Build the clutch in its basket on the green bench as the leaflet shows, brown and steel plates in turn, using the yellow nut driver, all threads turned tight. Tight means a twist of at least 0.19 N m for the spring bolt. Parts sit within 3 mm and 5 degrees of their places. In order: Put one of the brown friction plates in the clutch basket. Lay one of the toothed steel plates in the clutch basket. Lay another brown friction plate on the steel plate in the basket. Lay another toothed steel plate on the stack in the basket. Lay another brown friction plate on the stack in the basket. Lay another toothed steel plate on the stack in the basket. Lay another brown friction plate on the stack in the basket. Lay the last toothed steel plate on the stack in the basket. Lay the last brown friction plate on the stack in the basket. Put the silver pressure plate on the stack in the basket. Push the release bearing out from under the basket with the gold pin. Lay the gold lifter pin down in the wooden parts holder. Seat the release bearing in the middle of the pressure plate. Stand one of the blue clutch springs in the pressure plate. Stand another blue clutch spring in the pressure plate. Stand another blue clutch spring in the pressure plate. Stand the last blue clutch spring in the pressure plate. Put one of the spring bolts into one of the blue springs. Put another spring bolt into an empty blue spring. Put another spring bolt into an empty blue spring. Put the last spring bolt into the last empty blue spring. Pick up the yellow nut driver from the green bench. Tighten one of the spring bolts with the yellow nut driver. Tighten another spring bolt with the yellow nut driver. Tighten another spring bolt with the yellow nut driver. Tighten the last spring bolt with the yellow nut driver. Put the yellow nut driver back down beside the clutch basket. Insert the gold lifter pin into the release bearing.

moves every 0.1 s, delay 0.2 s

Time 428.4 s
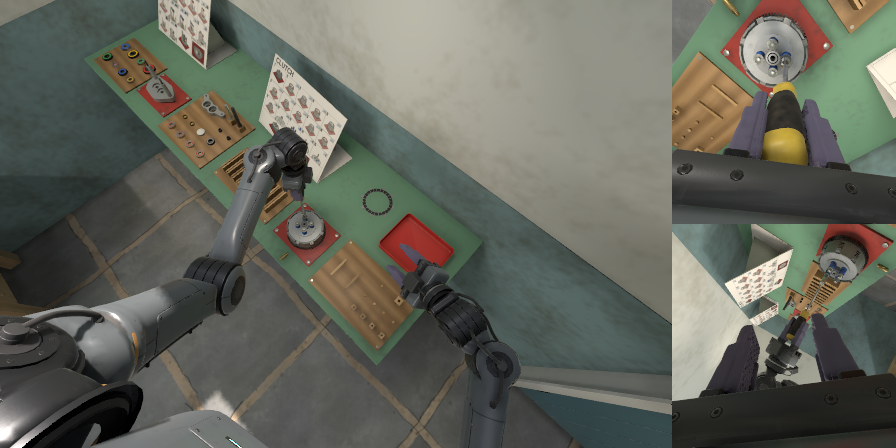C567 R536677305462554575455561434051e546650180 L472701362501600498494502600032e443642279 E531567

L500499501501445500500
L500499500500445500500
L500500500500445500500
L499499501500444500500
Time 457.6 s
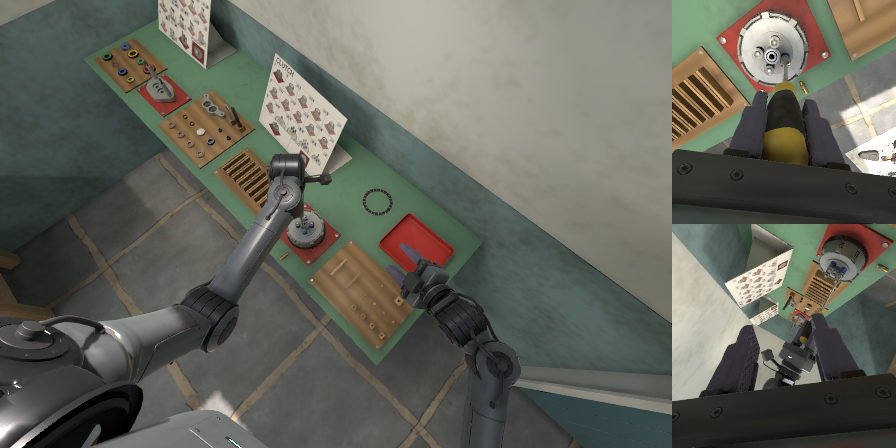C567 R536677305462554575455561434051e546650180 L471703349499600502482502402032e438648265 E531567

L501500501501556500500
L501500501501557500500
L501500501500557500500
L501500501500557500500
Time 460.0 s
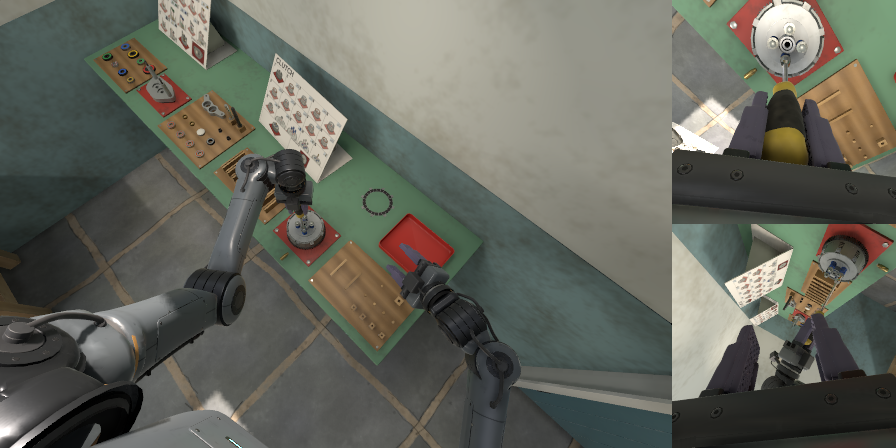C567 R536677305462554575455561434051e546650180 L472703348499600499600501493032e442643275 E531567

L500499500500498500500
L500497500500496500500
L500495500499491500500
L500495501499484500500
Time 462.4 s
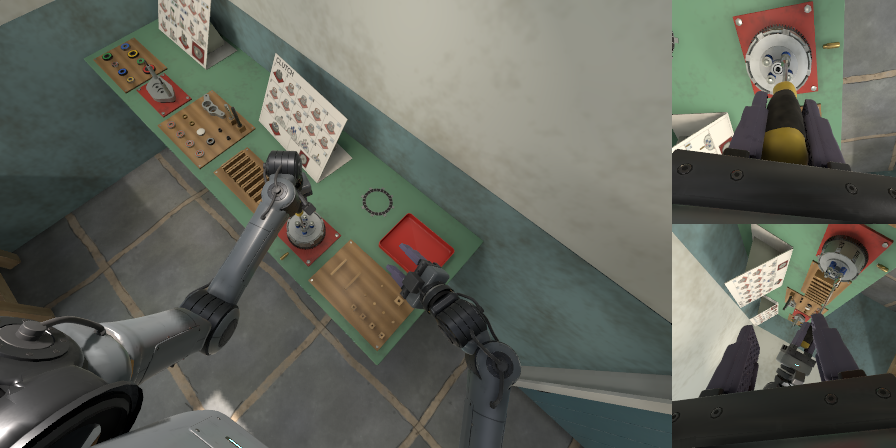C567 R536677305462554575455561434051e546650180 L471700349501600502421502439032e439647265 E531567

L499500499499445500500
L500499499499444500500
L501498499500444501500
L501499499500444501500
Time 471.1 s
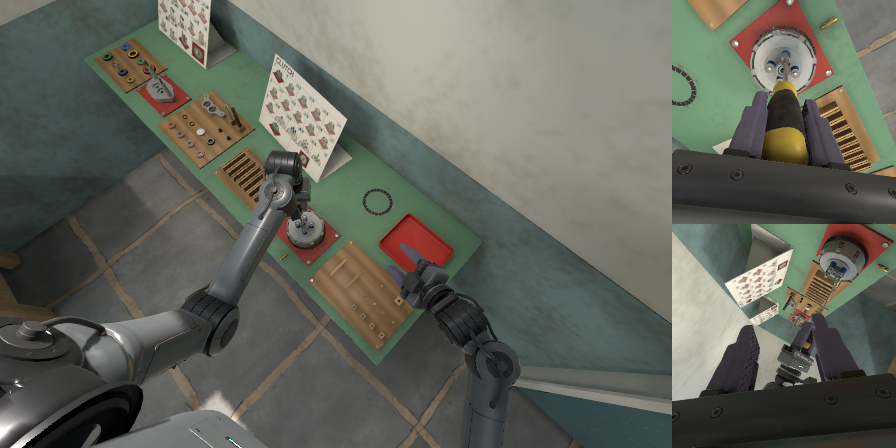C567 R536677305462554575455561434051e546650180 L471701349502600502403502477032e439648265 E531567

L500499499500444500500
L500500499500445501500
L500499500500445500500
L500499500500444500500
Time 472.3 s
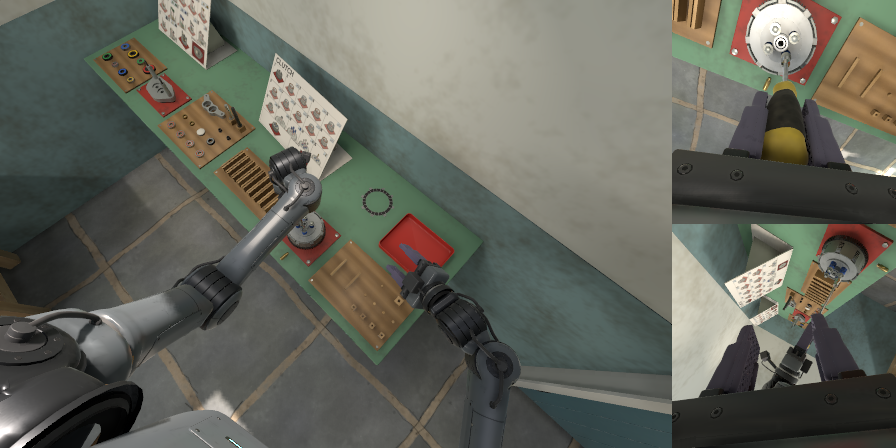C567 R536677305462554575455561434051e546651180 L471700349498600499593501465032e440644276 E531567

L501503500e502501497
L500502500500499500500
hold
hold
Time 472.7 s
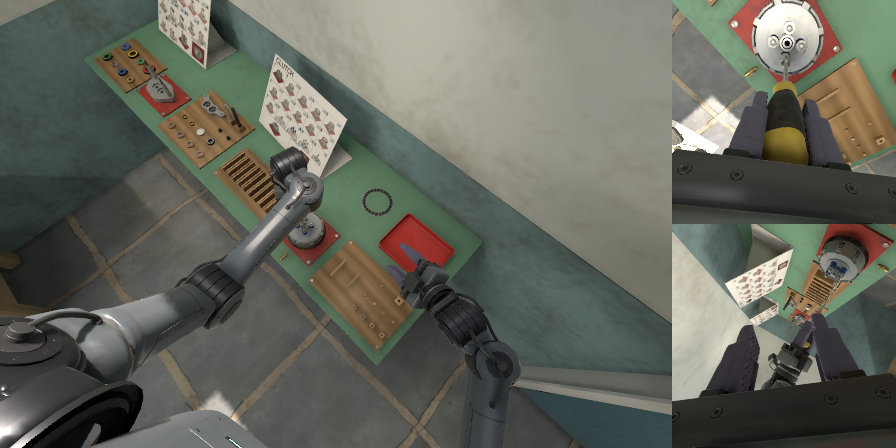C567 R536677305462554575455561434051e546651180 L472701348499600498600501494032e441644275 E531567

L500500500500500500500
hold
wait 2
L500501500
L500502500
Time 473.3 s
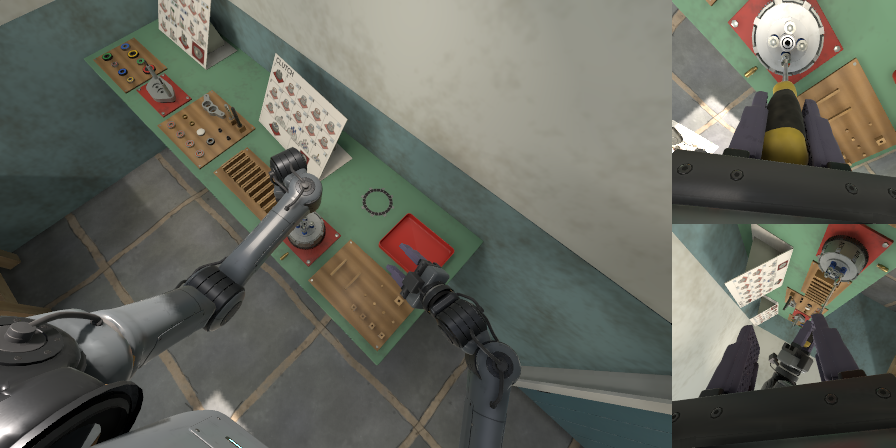C567 R536677305462554575455561434051e546650180 L471701348499600499600501494032e441644275 E531567

L500503500
L500504500
L500504500
L500502500
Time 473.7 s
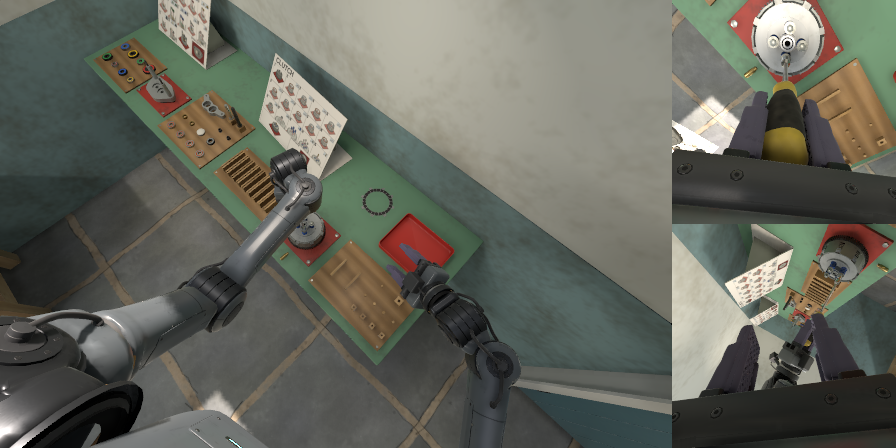C567 R536677305462554575455561434051e546650180 L471703348499600499600501494032e443644274 E531567

hold
hold
L499500500500511500500
L499500500500525500500
L499500500500539500500
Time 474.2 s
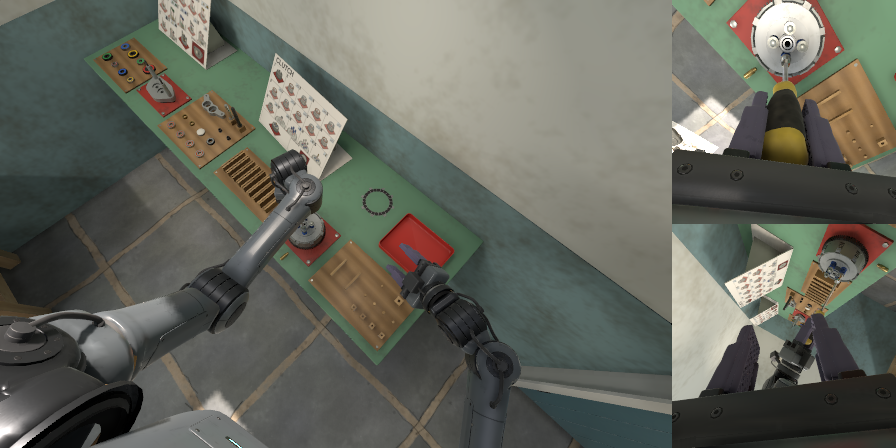C567 R536677305462554575455561434051e546650180 L471703348499600499600501492032e443644273 E531567

L499500500500549501500
L499500500500554501500
L499500501500555500500
L499500501500556500500
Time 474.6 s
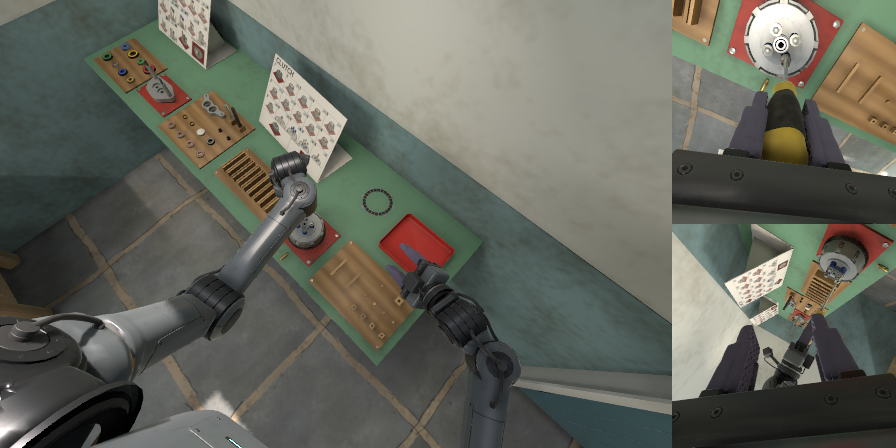C567 R536677305462554575455561434051e546650180 L471703348498600500575501434032e440646269 E531567

L499500501500556500500
L499500501500555501500
L500500501500555501500
L499500501500555501500
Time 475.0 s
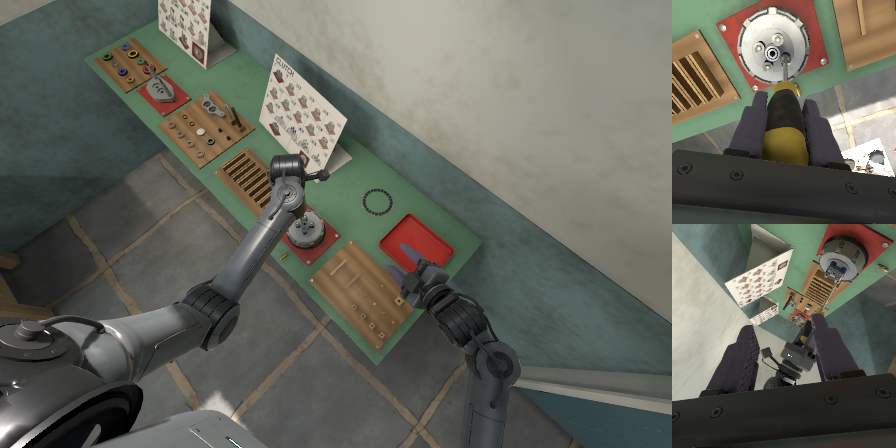C567 R536677305462554575455561434051e546650180 L471703349499600501500501400032e439647265 E531567

L500500501500555500500
L500500501500555500500
L500500501500555501500
L501500500500554501500
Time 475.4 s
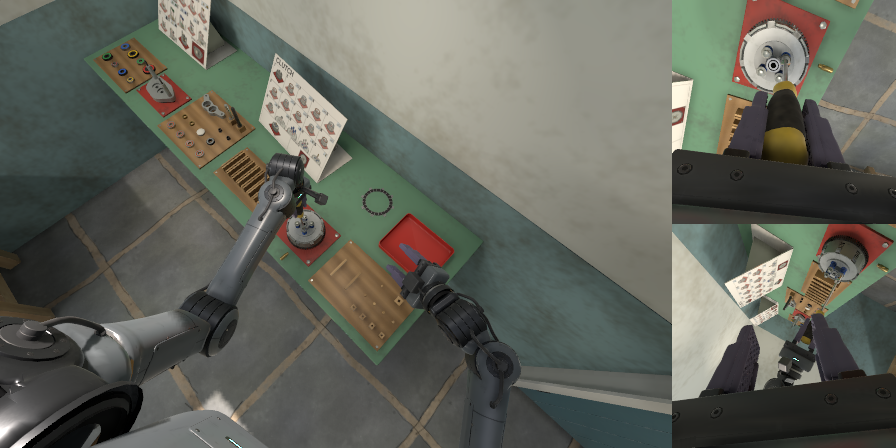C567 R536677305462554575455561434051e546650180 L471703349501600502425502434032e439648263 E531567

L501500500500552501500
L500500500500546501500
L500500500500539500500
L500500500500532500500
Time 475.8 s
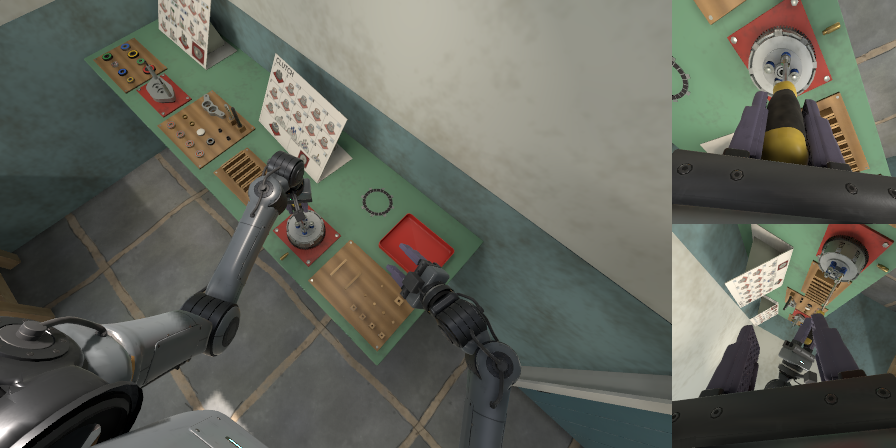C567 R536677305462554575455561434051e546650180 L471703350502600501400502508032e440648264 E531567

L500500500500525501500
L500500500500519501500
L500500500500516500500
L500500500500513500500
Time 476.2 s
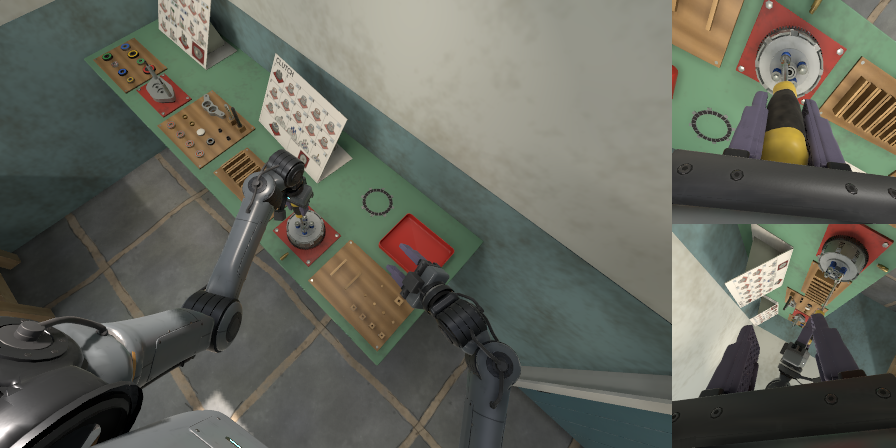C567 R536677305462554575455561434051e546650180 L472703350502600501414502550032e441647265 E531567

L500500500500511501500
L499500500500510500500
L499500500500509500500
L500500500500509501500
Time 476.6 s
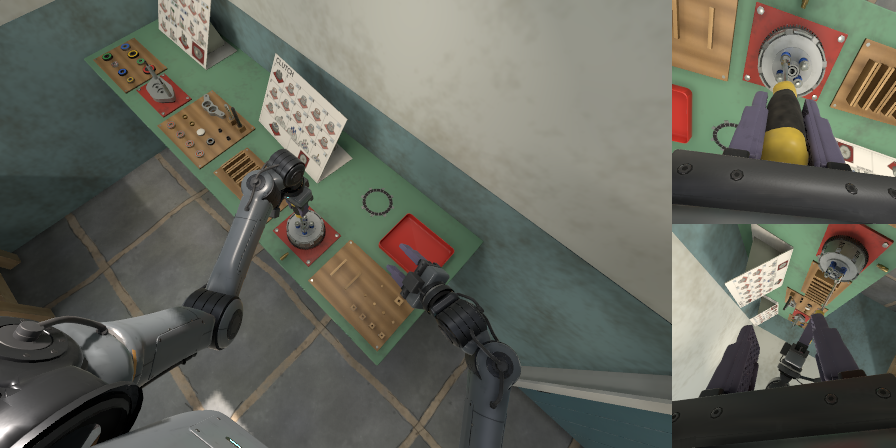C567 R536677305462554575455561434051e546650180 L472703349502600500424502565032e441647266 E531567

L499500500500508500500
L499500500500506500500
L500500500500505501500
L500500500500505500500
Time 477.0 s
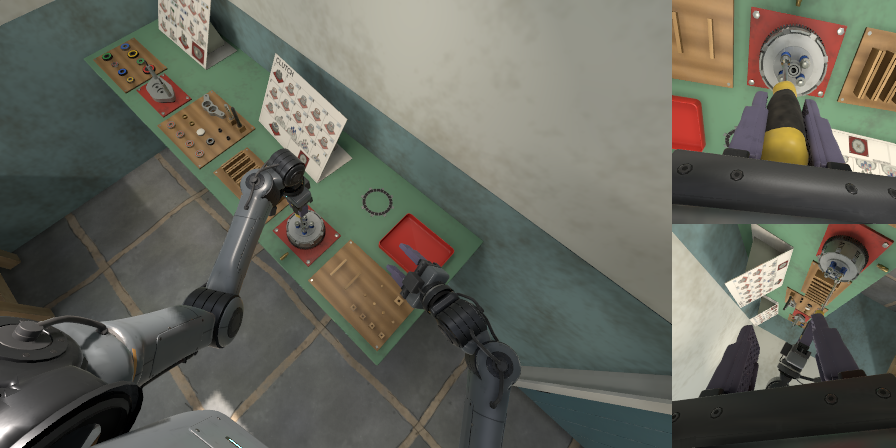C567 R536677305462554575455561434051e546650180 L472703349503600500432502573032e441647266 E531567

L500500500500500500500
hold
hold
hold
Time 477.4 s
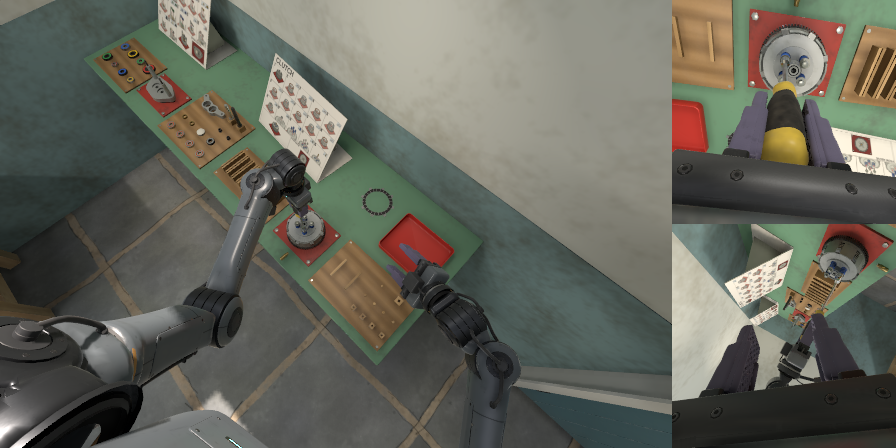C567 R536677305462554575455561434051e546650180 L472703349502600500432501573032e441647267 E531567

hold
L500500500500501500500
L500500500500503500500
hold
L500500500500504500500
hold
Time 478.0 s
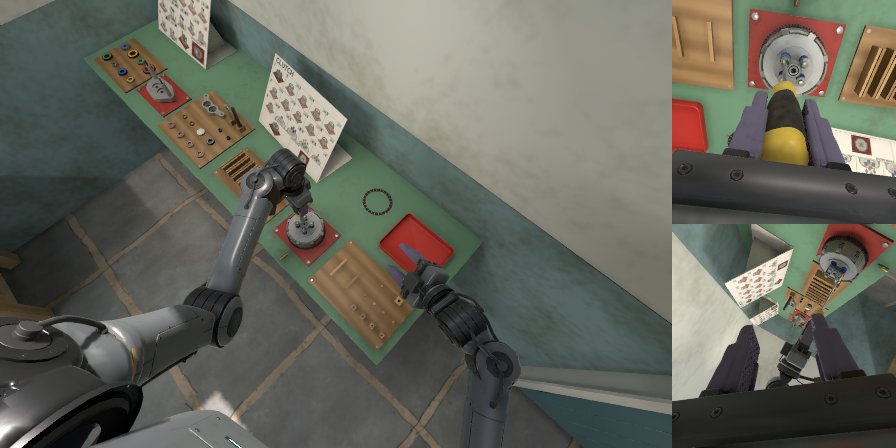C567 R536677305462554575455561434051e546650180 L472703349502600500433501574032e441647267 E531567

hold
L500497500500501499500
L500494500500498500500
L500489501500494500500
L500481501499491499500
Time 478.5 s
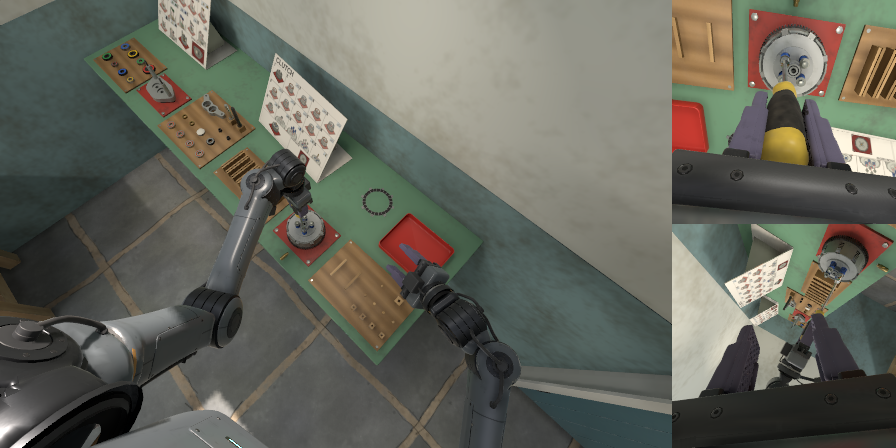C567 R536677305462554575455561434051e546650180 L472703349501600501432500573032e441647266 E531567

L505476499502493500500
L511476495508497499500
L524483490517498497500
L538491485524499494500
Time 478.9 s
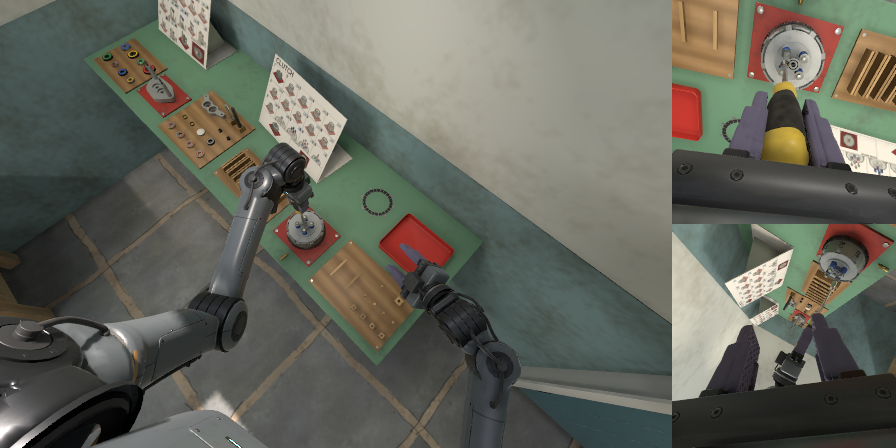C567 R536677305462554575455561434051e546650180 L474694349503600506426498567032e443648263 E531567

L543496481525501492500
L542496480522502489500
L544495477518505484500
L549494472515509480500
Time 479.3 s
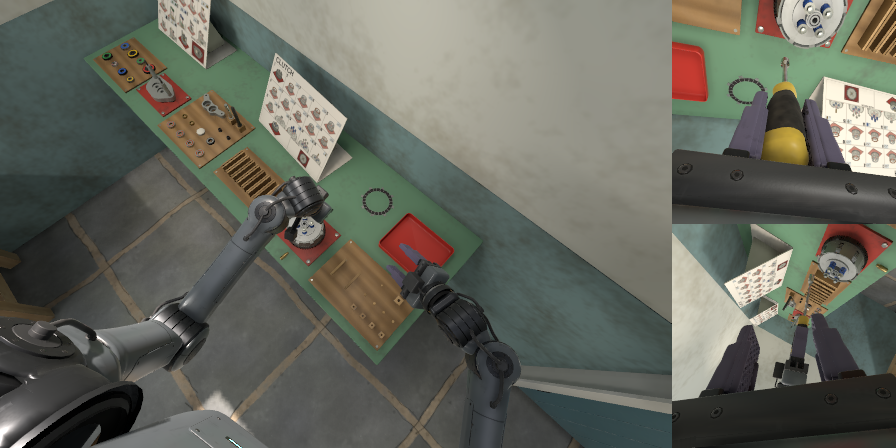C567 R536677305462554575455561434051e546650180 L491690341513591540424483563032e417648260 E531567

L550492468508512477500e478493501
L549488467500514474500e496503482
L542487471492514475500e508508479
L531488476487512479500e513507489
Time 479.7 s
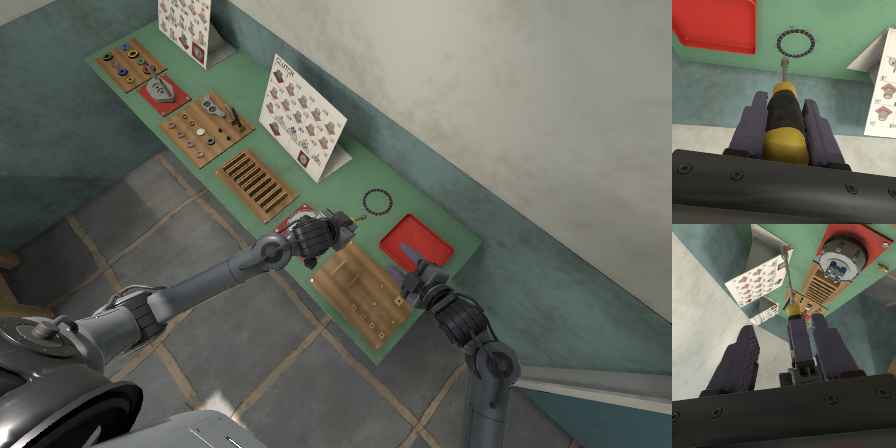C567 R536677305462554575455561434051e546650180 L513687328549575545432500574032e406645261 E531567

L523488480482511483500e516504502
L519488480478511485500
L513489484480510488500
L508492489485507491500
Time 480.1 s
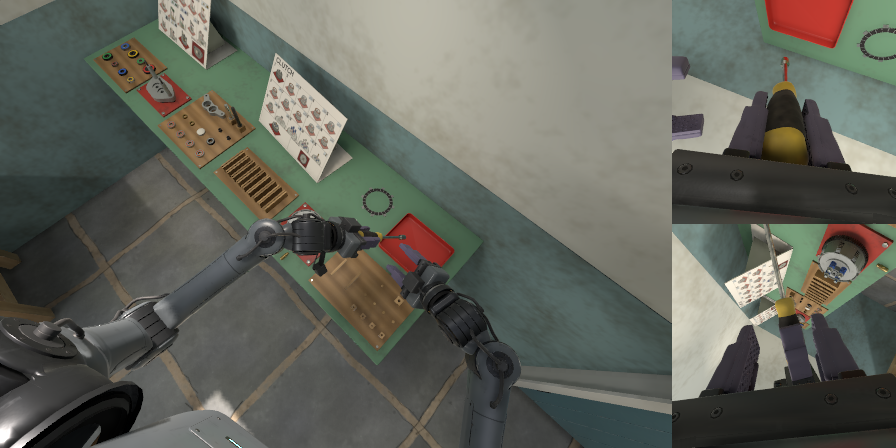C567 R536677305462554575455561434051e546650180 L524682317574566516450536579032e413647260 E531567

L504496495491504495500
L501498499
L500499501499500500500
hold
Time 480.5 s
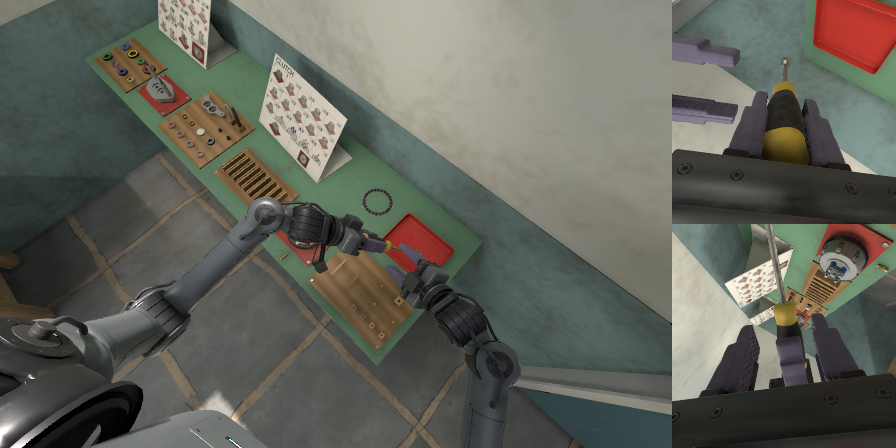C567 R536677305462554575455561434051e546650180 L526679314580561502459551576032e415647264 E531567

L500500500
R498502503
R495505507500500501500
R493509513
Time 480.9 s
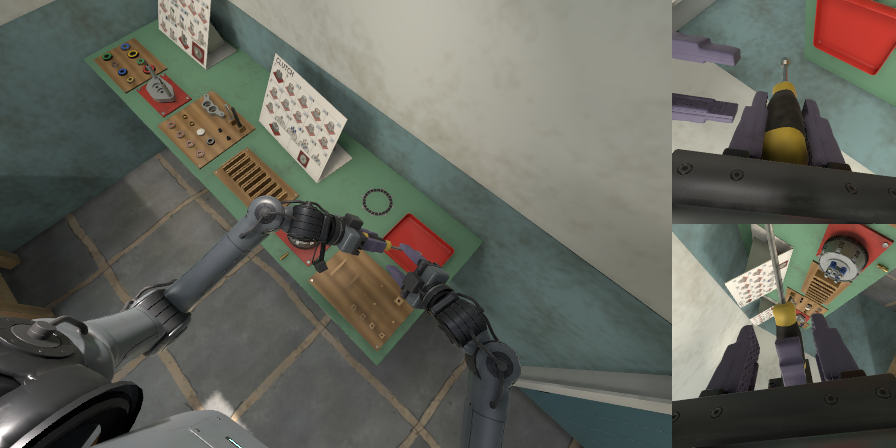C567 R536677305462554575455561434051e546650180 L526679314579561502459551575032e416647264 E531567

R491512517501499502500
R491511517
R492510515
R494508511
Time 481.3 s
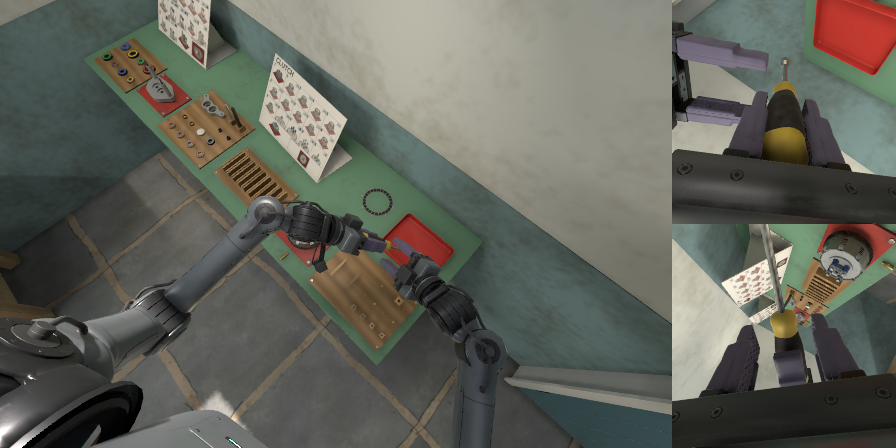C567 R532682312460552575454560434051e545650185 L526679314579561502459551575032e416647264 E531567

R496505507
R498502503
hold
hold
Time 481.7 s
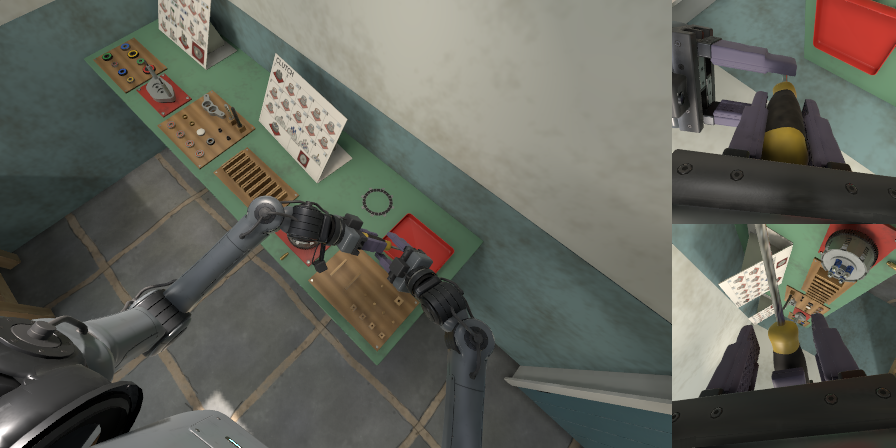C567 R530684315460552575455560434051e544650188 L526679314579561502459551575032e416647264 E531567

R500500500500500500460
R500500500500500500460
R500500500500500500460
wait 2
R500500500500500500460
hold
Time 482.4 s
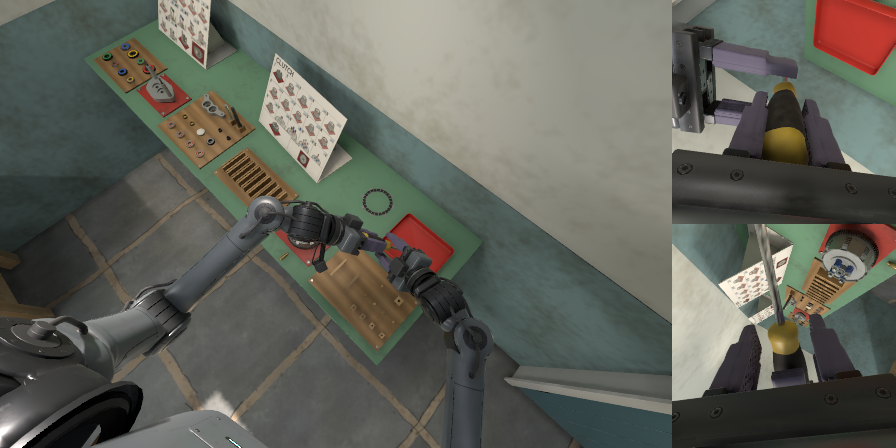C567 R530684315460552575455560434033e544650188 L526679314579561502459551575032e416647264 E531567

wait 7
L500500500500500500521
hold
hold
hold
hold
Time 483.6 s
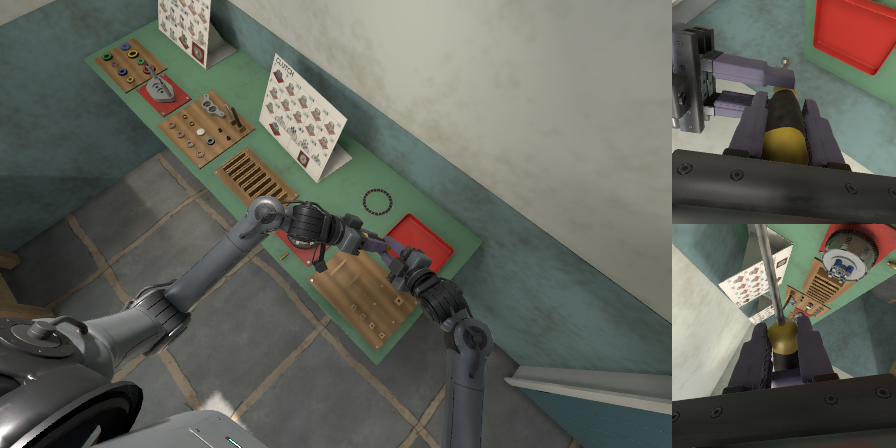C567 R530684315460552575454560434027e544650188 L526679314579561502459551575033e416647264 E531567

hold
L498498500
L492493500
L483487500
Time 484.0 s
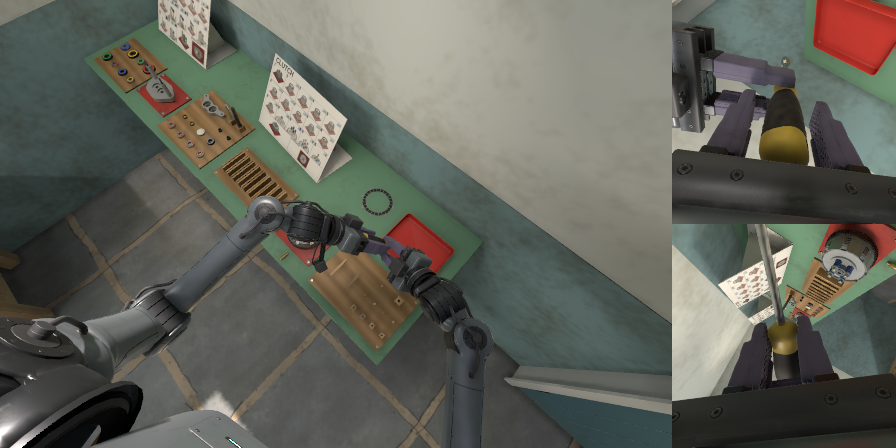C567 R530684315460552575455560434027e544650188 L526679314579561502459551575053e415647264 E531567

L473480500
L466475499
L465474499
L469476499
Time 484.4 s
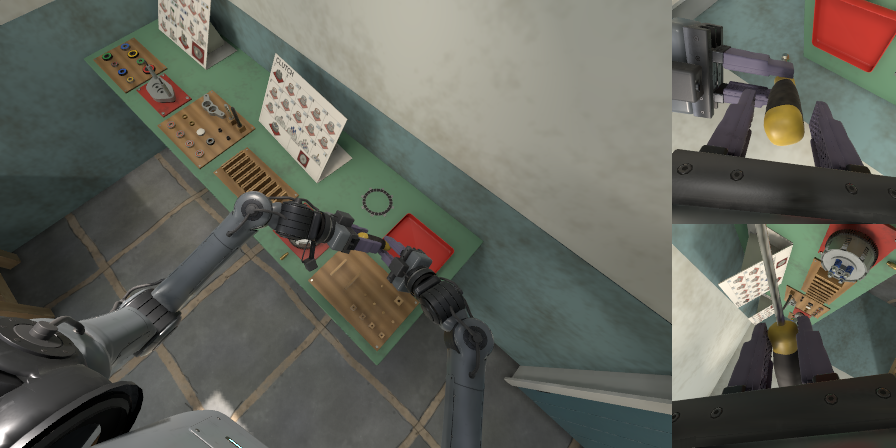C567 R530684315460552575455560434027e544650188 L517672314579561502459551575053e407644264 E531567

R500500500 L478483500
L487490500500500499500
L495496500
L499499500
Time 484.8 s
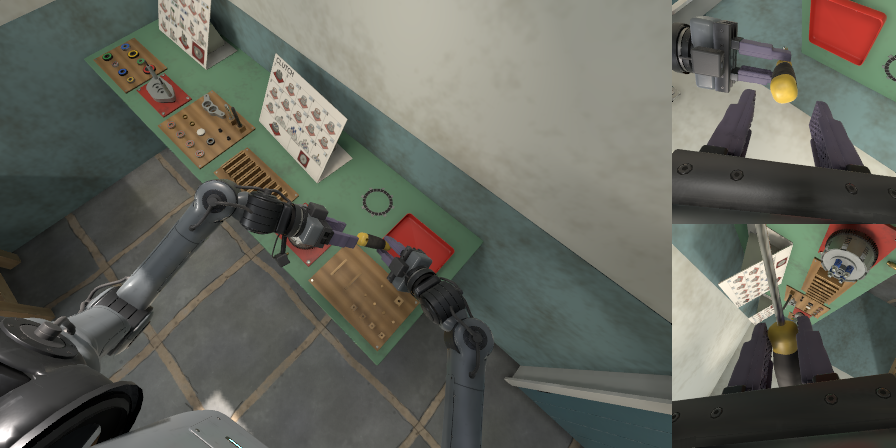C567 R530684315460552575455560434027e544650188 L505663314579561502459551575053e398641264 E531567

hold
hold
B501500502
B505501508
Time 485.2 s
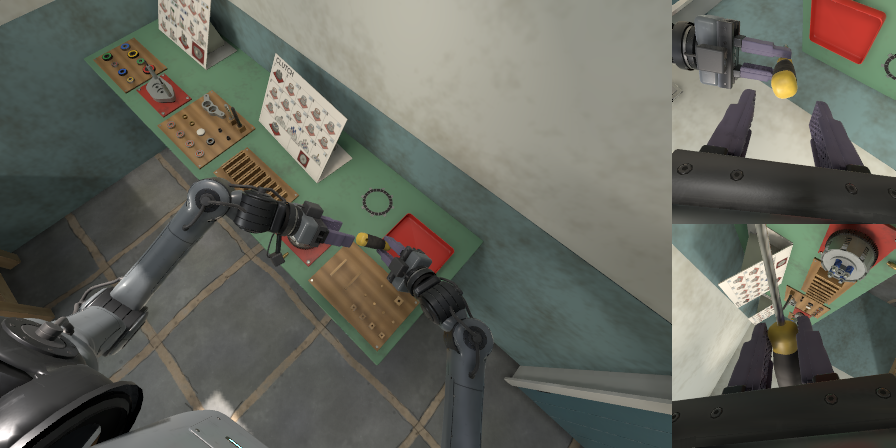C567 R530684315460552575455560434027e544650188 L505663314580560502459552575053e398641264 E531567

B511502517
B517503528
B524504538
B529505547
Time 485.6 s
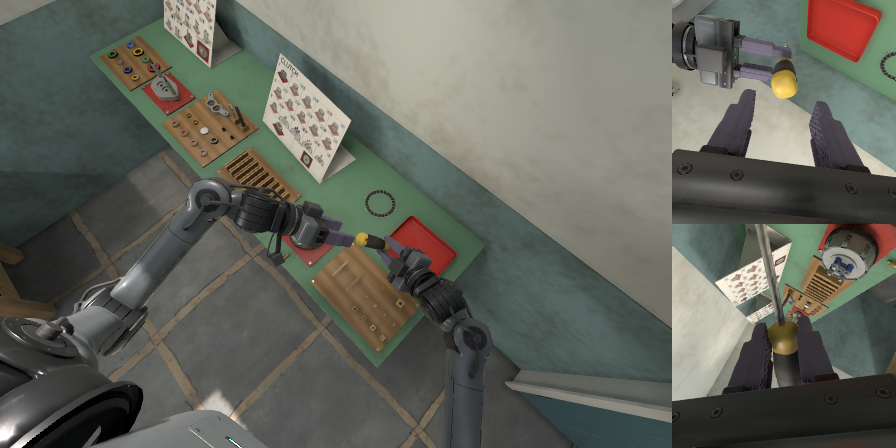C567 R528685317458552575456560433027e545650193 L502663315580560504457552574053e396641264 E531567

B534507556
B538508563
B542509568
L500500500 B545509573
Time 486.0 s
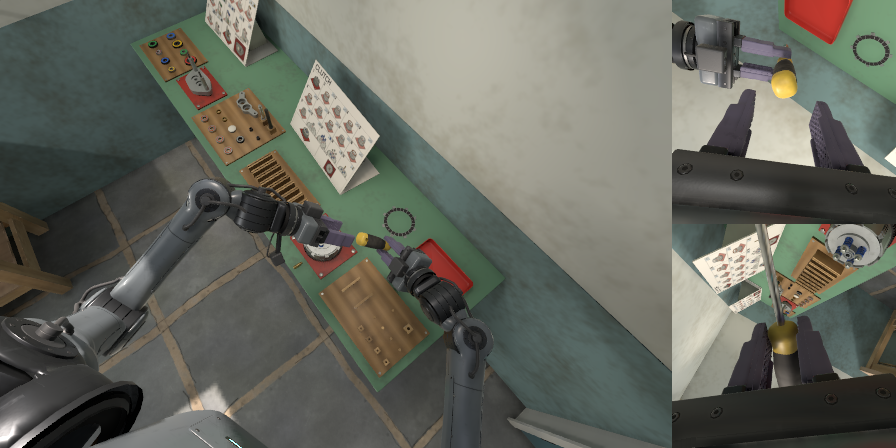C567 R527688324456552573458560432027e549654202 L501667321580560507455552573053e397645265 E531567

B547510576
B548511579
B548511579
B547510577
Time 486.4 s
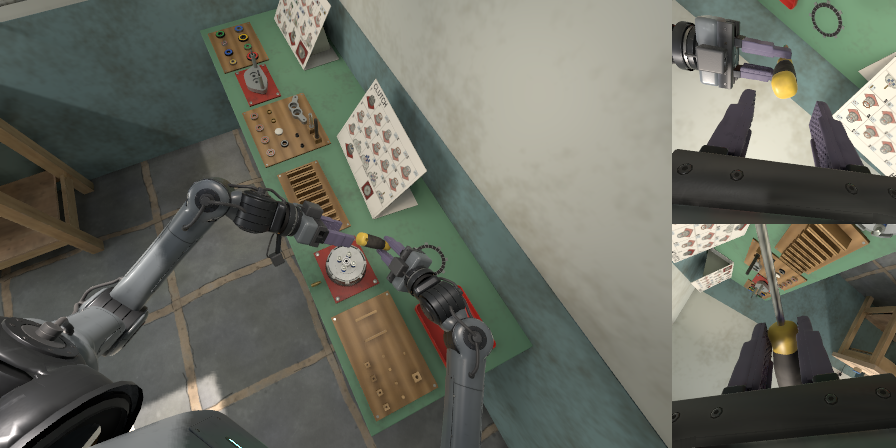C567 R523685319456552573458560432027e545651198 L498664316580560507455552573053e393642260 E531567

B546510575
L500500500 B543510571
B540509566
B536507560
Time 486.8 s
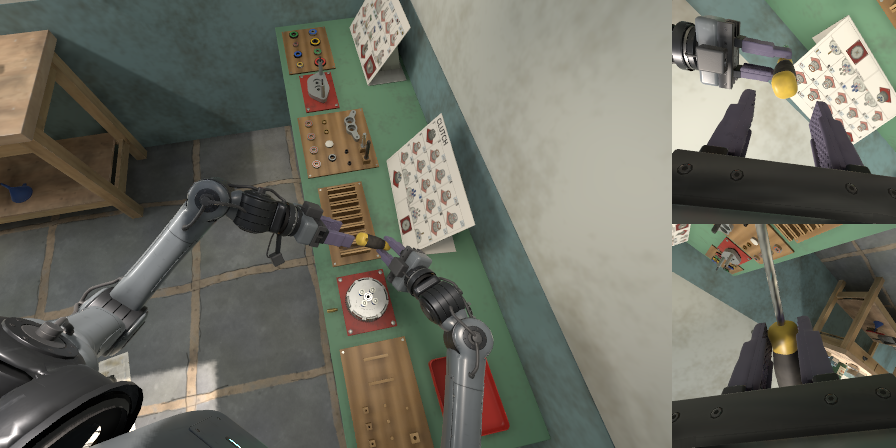C567 R526682325456552573458560432027e548648203 L501661322580560507455552573053e396639267 E531567

B532506552
B527505543
B521504534
B514502524
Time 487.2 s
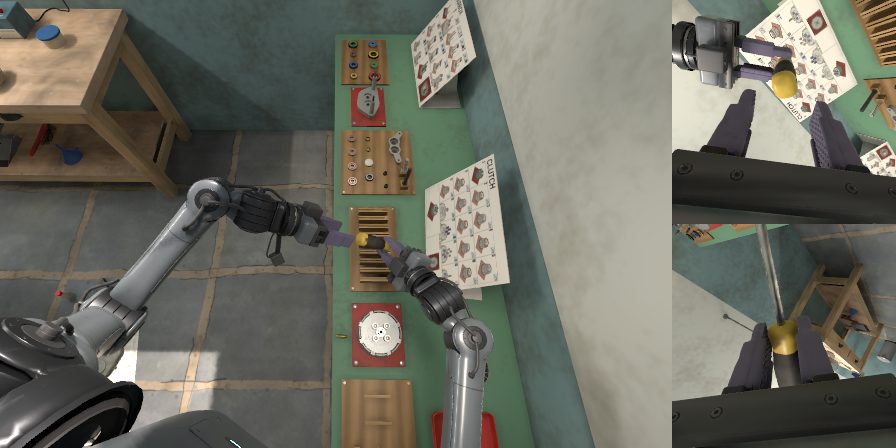C567 R529684321457552574457560433027e548650196 L503663318580560505456552574053e398641264 E531567

B508501514
hold
hold
hold
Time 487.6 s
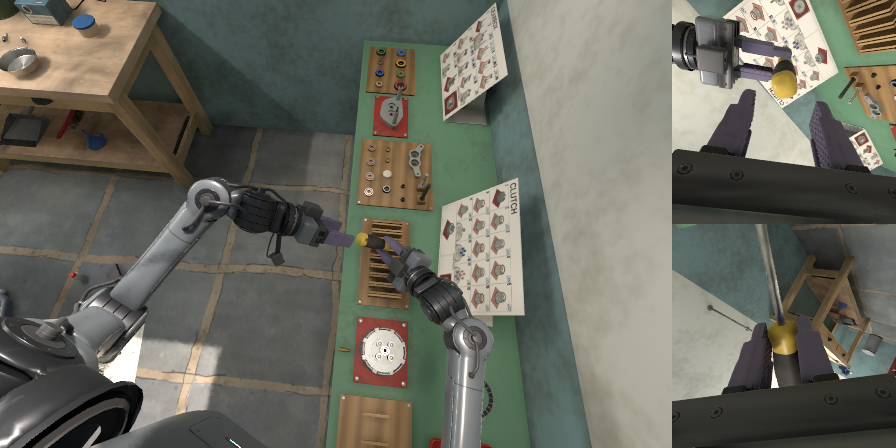C568 R528687314459552575455560434027e544653187 L503665312580560503458552575053e397644261 E531567

hold
hold
R500502500 L500502500
R500508500e500508500 L500508500e500507500
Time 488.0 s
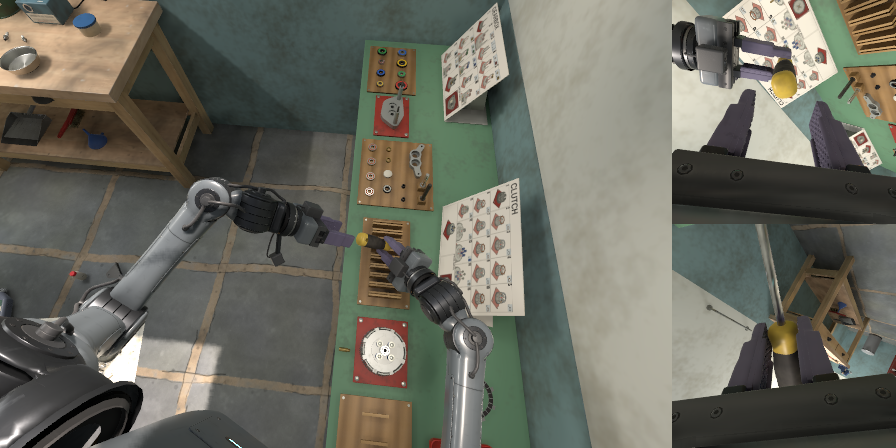C568 R529687313459552575455560434027e544653186 L503665311580560503458552575053e397644261 E531567

R500515500e500517500 L500516500e500516501
R500521500e500522500 L500521500e500522500
R500522500e500521500 L500521500e500521500
R500519500e500520500 L500519500e500520500
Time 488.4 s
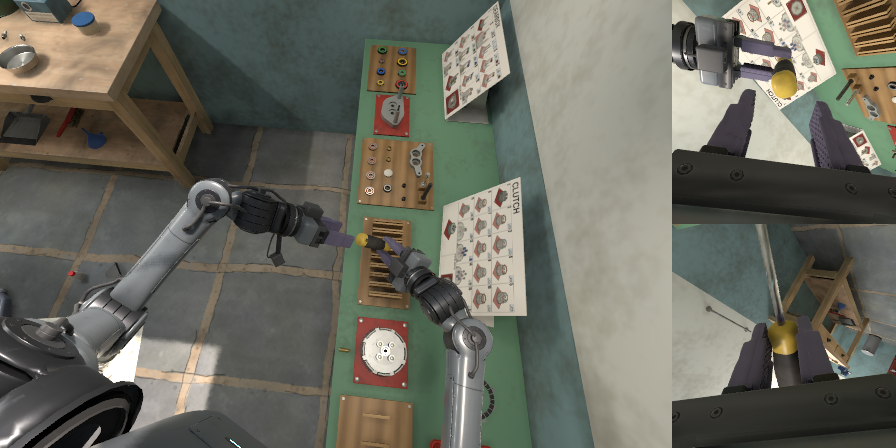C567 R530690315459552575455560434027e545656188 L504668313580560503458552575053e398647263 E531567

R500511500e500515500 L500512500e500514501
L500504500
hold
hold
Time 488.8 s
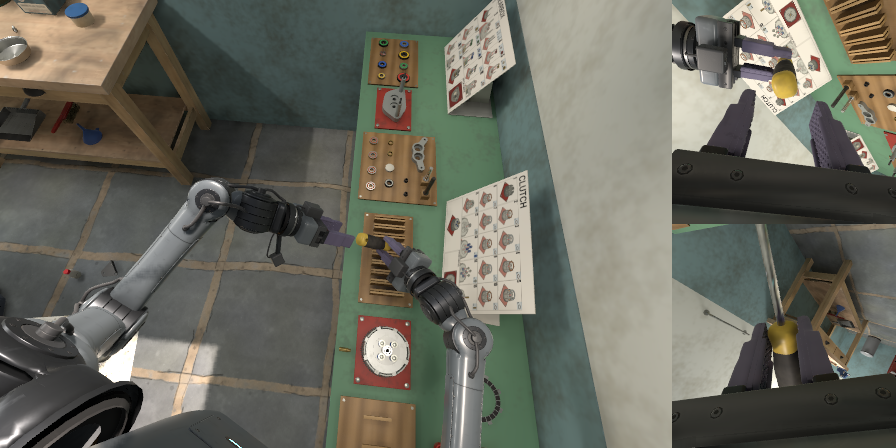C567 R537688316459552575455560434027e551654189 L511667315580560502459552575053e405645265 E531567

hold
hold
E494501
E473501
E441502
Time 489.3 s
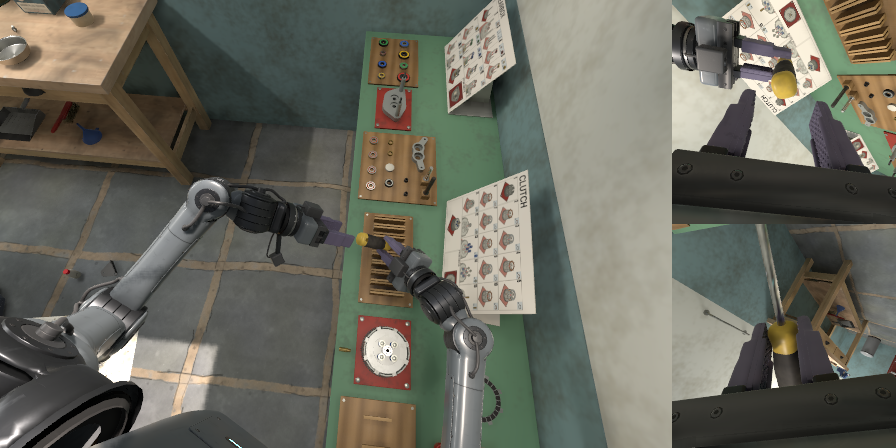C567 R537687316459552575455560434027e551653189 L511666315580560502459552575053e405644265 E531567

E408503
E382504
E368504
E368504
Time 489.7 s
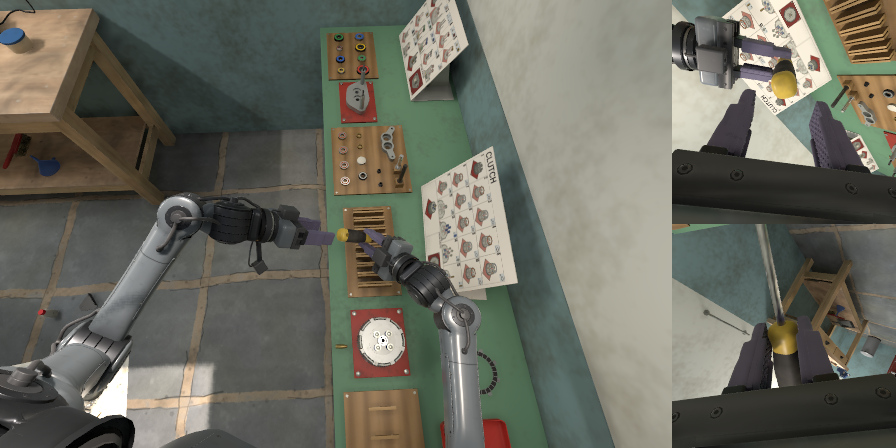C567 R518684318449552568465560428027e551650195 L493663313579560514448552568053e395641248 E516567

E384504
R500500500 E413503
E449502
hold
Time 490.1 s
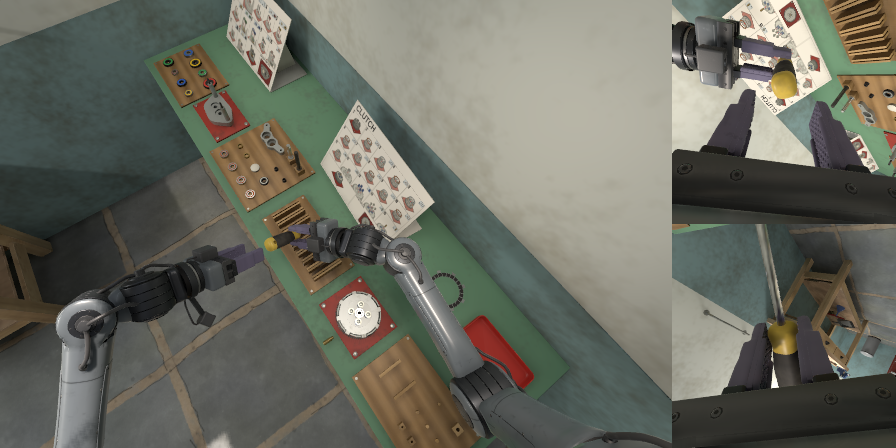C568 R473685318421552532508560420027e565651230 L454664300560560553420552531053e404642194 E484569

hold
hold
hold
hold
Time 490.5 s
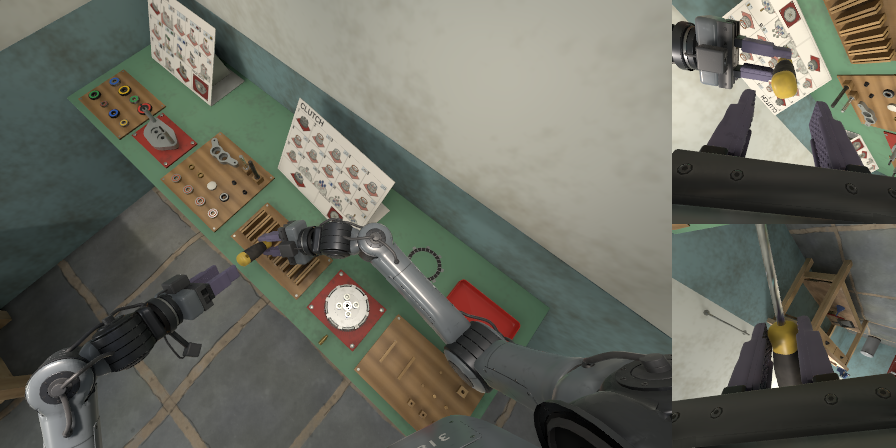C569 R455682311415552512526560425027e566648247 L441661289545560566415552511053e418639174 E477569

hold
R512510501496503495500 L503505494500505502540
R527522501492508488500 L508512486501512505500e486491493
R542535502488513482500 L514520476502519508500e479486489
R550543502485518479500 L517526468503525511500e482487489
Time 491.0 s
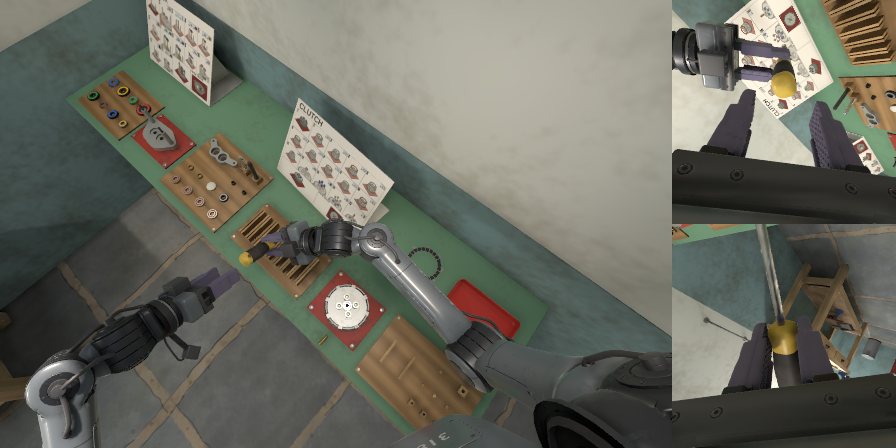C569 R461687311421560513527553420027e568648246 L443663286548562562414548519055e416637172 E477569

R553545503485522478500 L519528466505527512500
R553545502485525479500 L520528465506527512500
R552544501486527480500 L520528464507527512500
R550543501486528481500 L520528464508527512500
